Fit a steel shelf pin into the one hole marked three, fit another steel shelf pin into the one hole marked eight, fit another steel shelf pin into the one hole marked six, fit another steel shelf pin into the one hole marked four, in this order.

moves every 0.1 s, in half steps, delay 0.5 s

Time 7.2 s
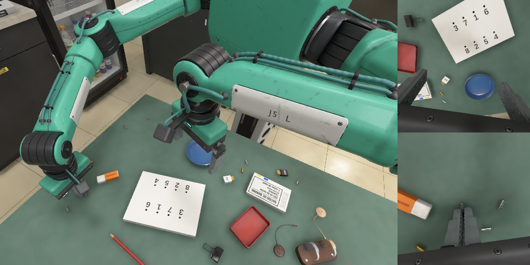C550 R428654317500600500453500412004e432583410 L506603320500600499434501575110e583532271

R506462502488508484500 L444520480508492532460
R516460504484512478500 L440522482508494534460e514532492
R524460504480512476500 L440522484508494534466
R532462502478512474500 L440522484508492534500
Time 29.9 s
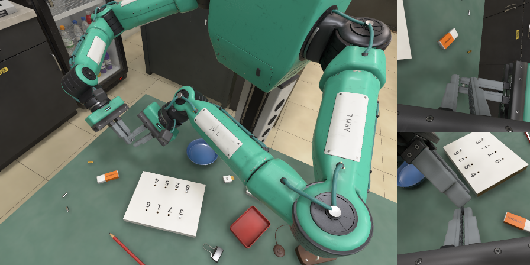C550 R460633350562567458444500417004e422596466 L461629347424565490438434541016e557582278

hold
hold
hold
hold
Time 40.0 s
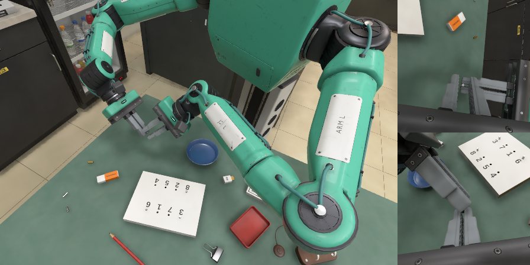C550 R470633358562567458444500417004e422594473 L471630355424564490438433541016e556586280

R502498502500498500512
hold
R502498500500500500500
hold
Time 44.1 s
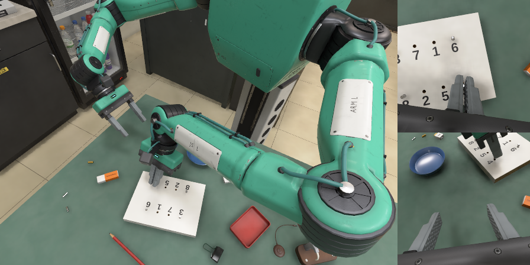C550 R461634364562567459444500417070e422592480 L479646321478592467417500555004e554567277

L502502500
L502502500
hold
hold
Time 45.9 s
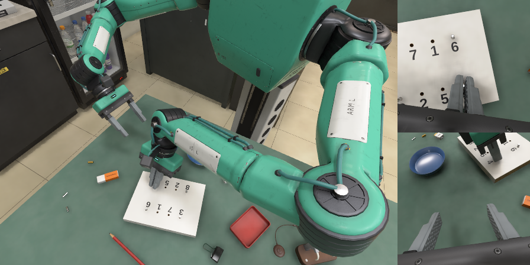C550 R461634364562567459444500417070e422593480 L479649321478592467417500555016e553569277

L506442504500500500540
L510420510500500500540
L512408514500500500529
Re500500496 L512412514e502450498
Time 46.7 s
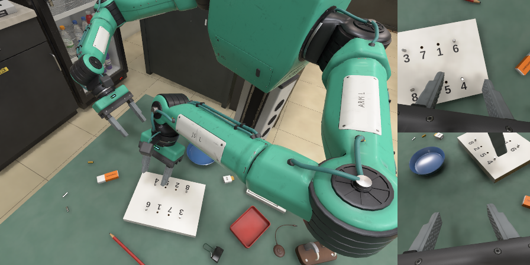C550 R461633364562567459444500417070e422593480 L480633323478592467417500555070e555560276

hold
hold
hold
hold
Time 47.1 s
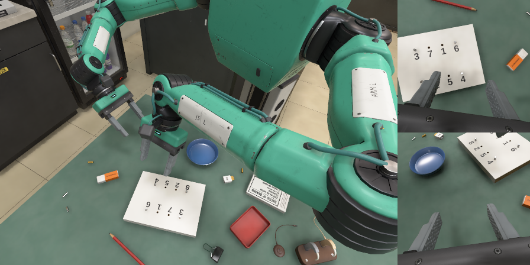C550 R461634364562567459444500417070e422592480 L481626324478592467417500555070e555555276

hold
hold
hold
hold
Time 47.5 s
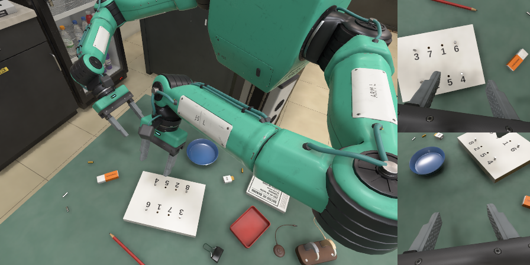C550 R461633364562567459444500417070e422592480 L481626324478592467417500555070e555555276

hold
hold
hold
hold
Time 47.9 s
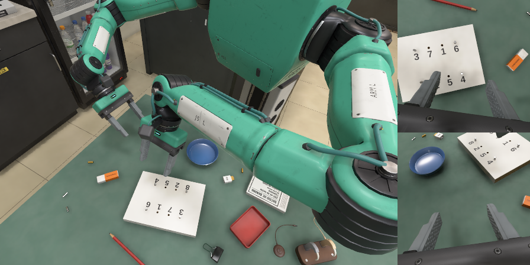C550 R461634364562567459444500417070e422592480 L481626324478592467417500555070e555555276

done
